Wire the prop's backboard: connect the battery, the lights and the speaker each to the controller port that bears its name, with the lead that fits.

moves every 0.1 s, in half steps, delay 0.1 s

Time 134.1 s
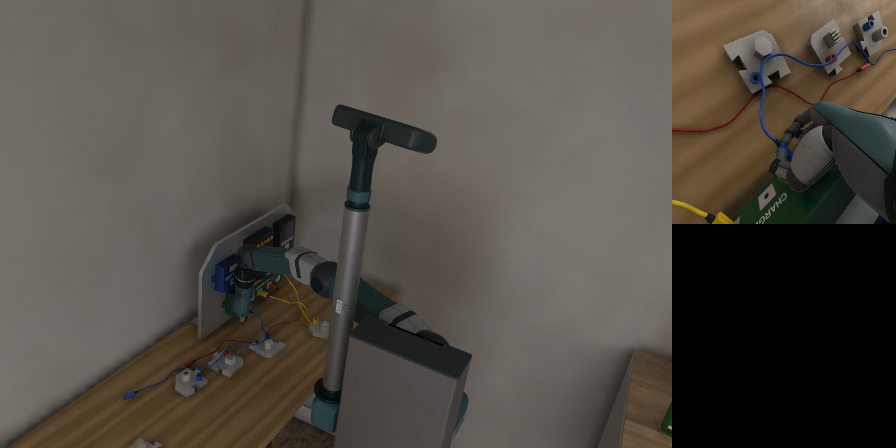C525 R458787683513575564468564431001t519535606i520556607m506545562e517707609

R499504502
hold
R498498499
R497496501
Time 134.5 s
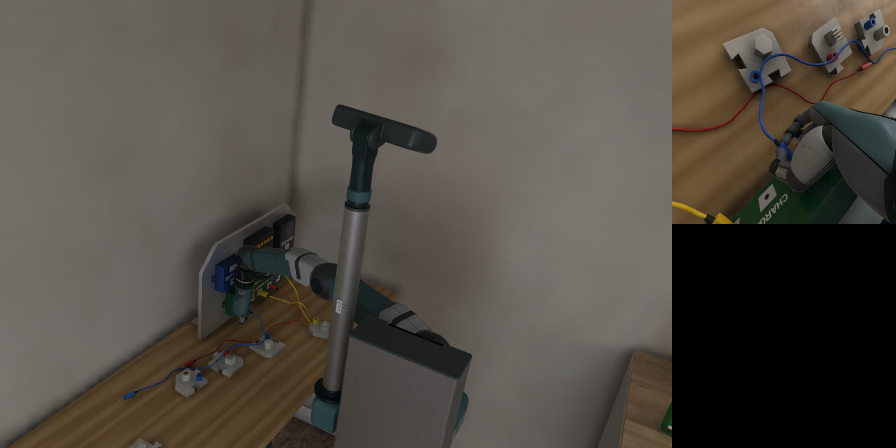C525 R458788683512575564468565431001t519535606i520556607m506545562e517708609

R497498501
R497500501t501513494i502487491
Rt502515493i503485489
Rt502518491i503483487
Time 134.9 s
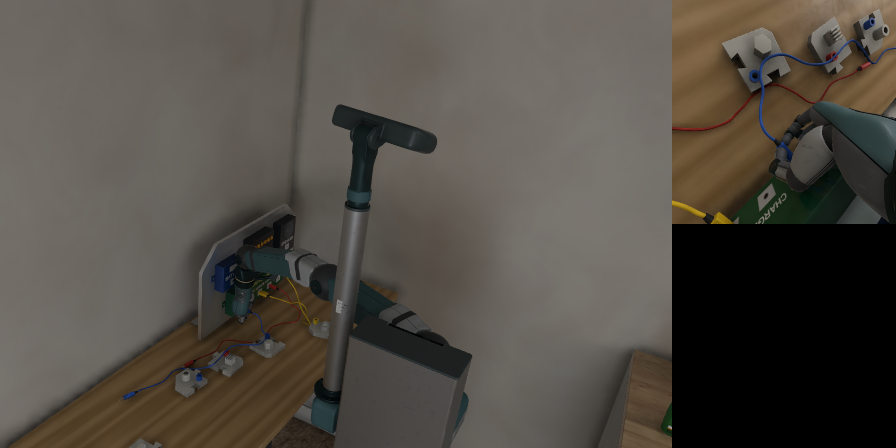C525 R457787683512575564468564431001t519535606i519556607m506545562e517709609

Rt502520489i504481485
R497496501t503523486i506478482
R495492503503496503500i505478482
R492490504505492504500
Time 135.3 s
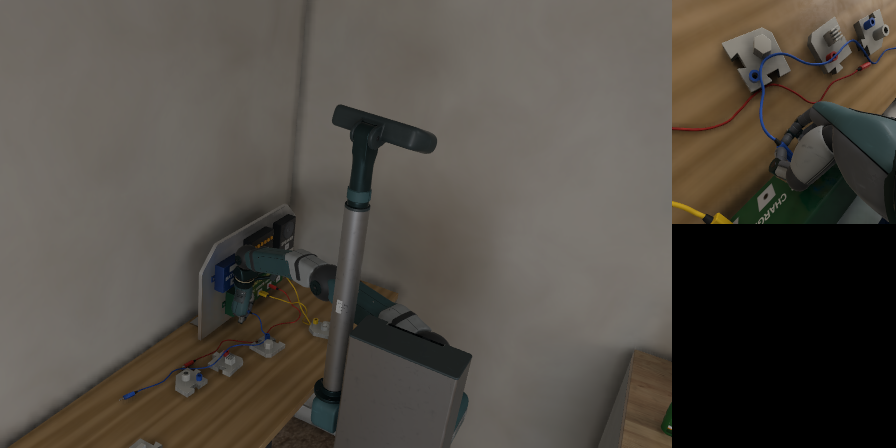C525 R457788683512575565468565431000t520536606i519556607m506545562e517709609

R491488503507492504500
R488488505507492504500
R489492503507490504500
R486490504508490507500
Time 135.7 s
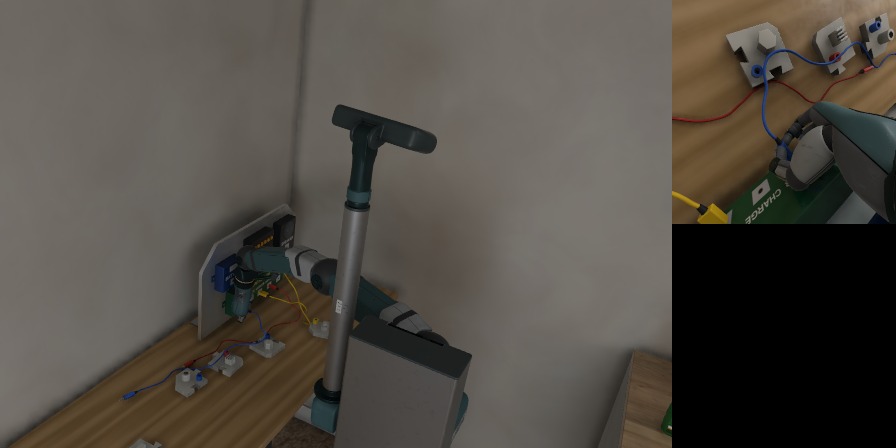C525 R456787684506573568471566431000t520536606i519556608m506545562e517704608

R484490505508492507500
R483492507
R483492507503498503500
R482492509t499522484i505478482
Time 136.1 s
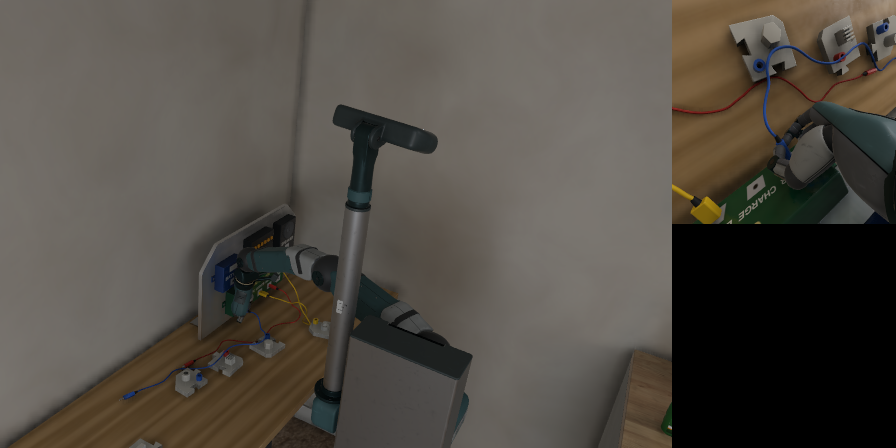C525 R455787684501571571472568432000t523537605i519557608m506545562e517701608

hold
hold
hold
R496496501
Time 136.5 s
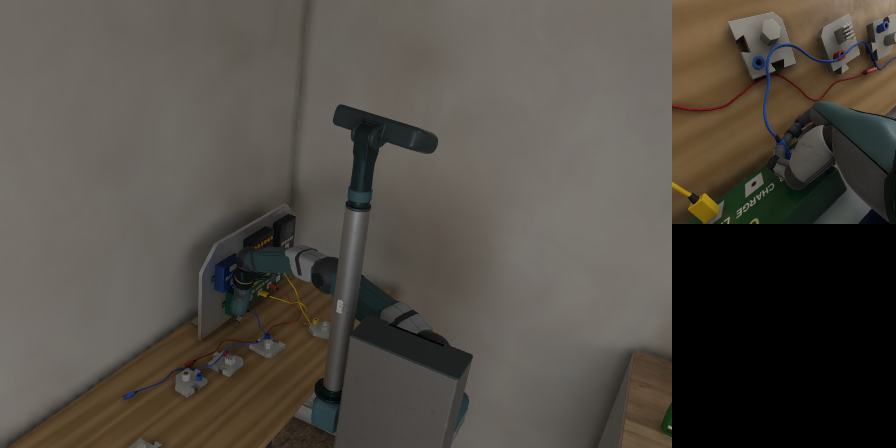C525 R454786685501570571473568432000t523537605i519557608m506545562e517703608

R503496499
R503498497
Rt499517489i504482487
Rt500506496i501493496
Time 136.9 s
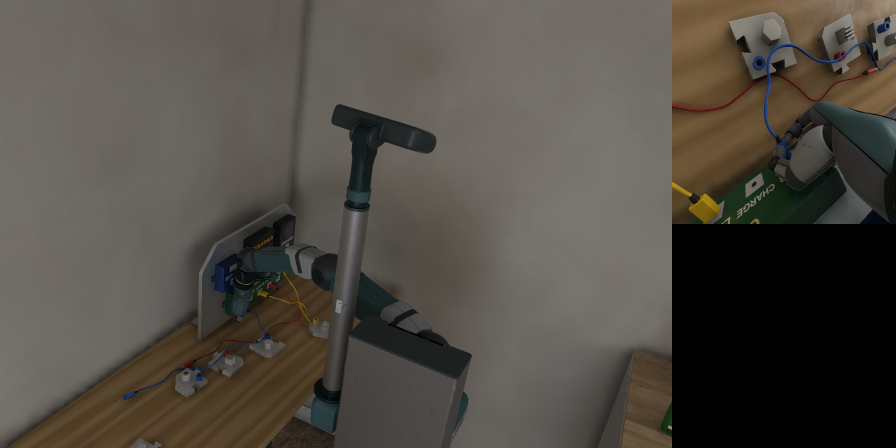C525 R454786685500570571472569433000t521537606i519557608m506545562e517700607

Rt501499500i500501500
Rt501497500i500503500
Rt501495502i500505500
Rt498491502i499509499m500499505
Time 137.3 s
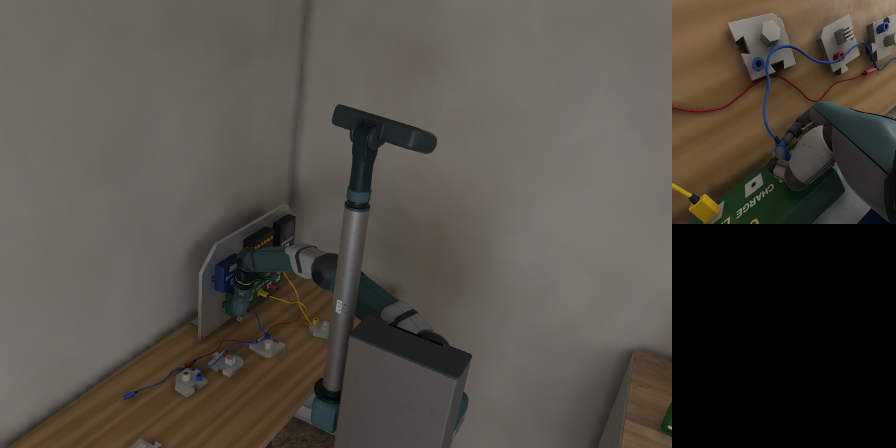C525 R454786684500570572472569433003t522534606i518559609m506545562e517700607

Rt496493501i499506499m500499506
Rt496498499m500500506
R501496498t498499499i500502500m500500506
R507484483500498500500t499499499m500500505
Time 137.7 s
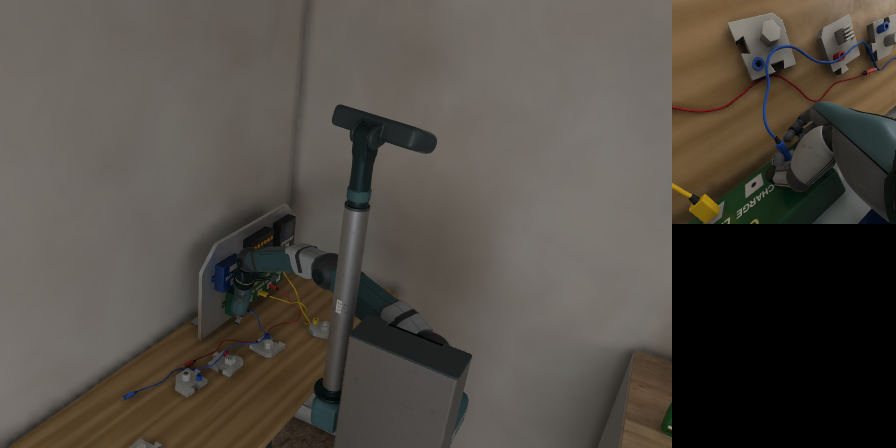C525 R454786684500570572472569433013t518527607i517566608m506545569e517700607

R517472466t499499500i500501500m500499504
R536472453
R554480450
R558486458m500500501
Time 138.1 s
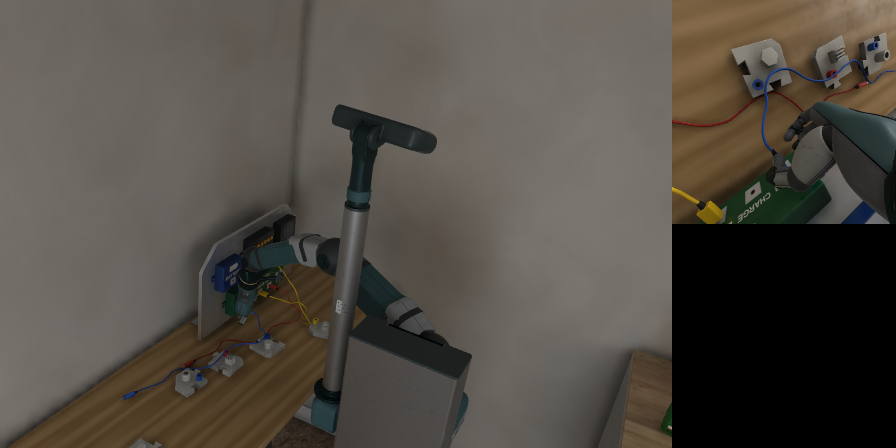C525 R460781677499570572472569433014t517527607i517567608m506543573e519687604

R546492467498502499500
R527496481
hold
hold
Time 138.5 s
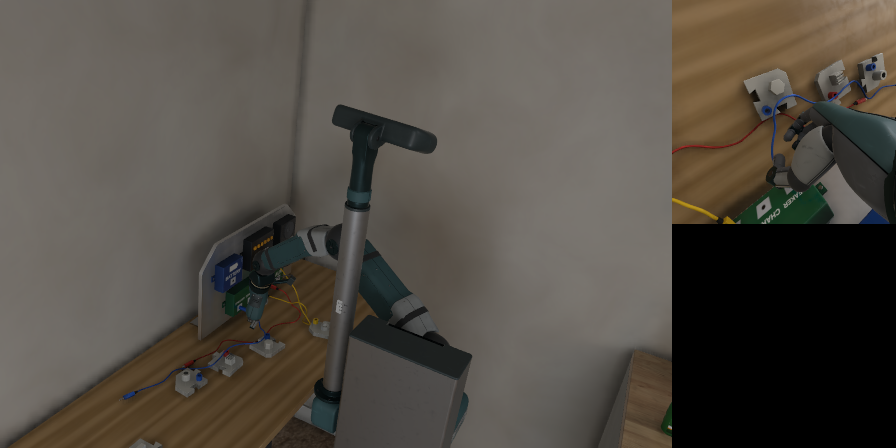C525 R468780671500570572472569433014t517527607i517567608m506543574e524674601

R500500500
R499500497500502500500
R490500491499512504500
R481500481499522508500
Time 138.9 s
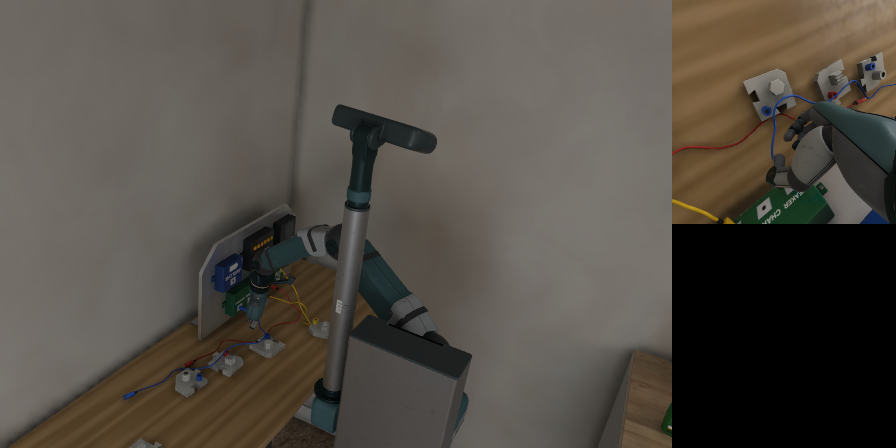C525 R467780671501570571471568433014t517527607i517567608m506544574e524675601

R469500471498534514500
R463498465496544518500
R458498461493550521500
R455498456493554523500
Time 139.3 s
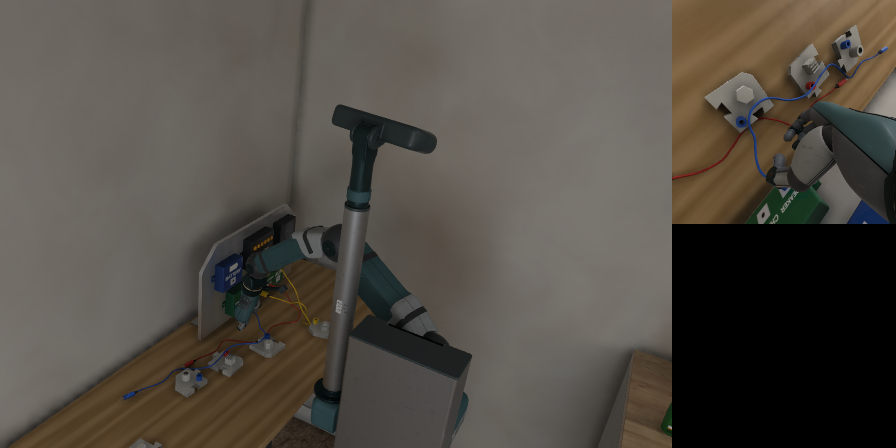C525 R461780665513572568446563443014t517527607i517567608m506544574e522674598

R457498457490554524500
R457496457490554524500
R457496459488552524500
R457498459488552525500
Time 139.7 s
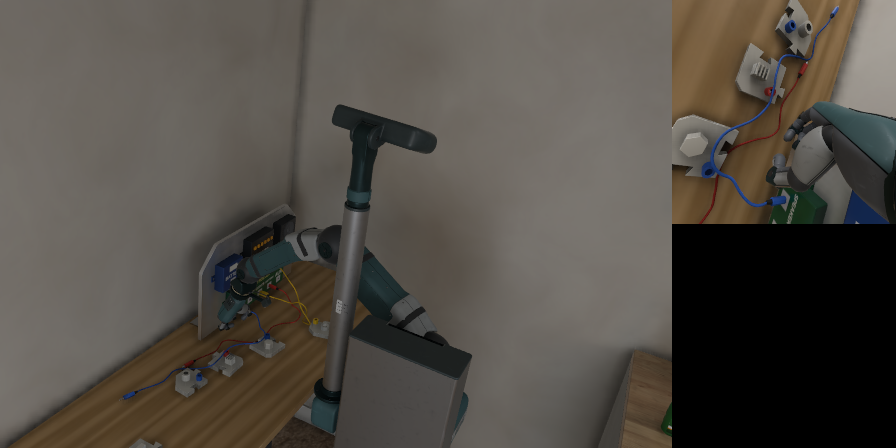C525 R452780655524580555418547467014t517527607i517567608m506544574e519673594

R458498459486552525500
R460498460485550527500
R460500462483550526500
R460502460483550528500
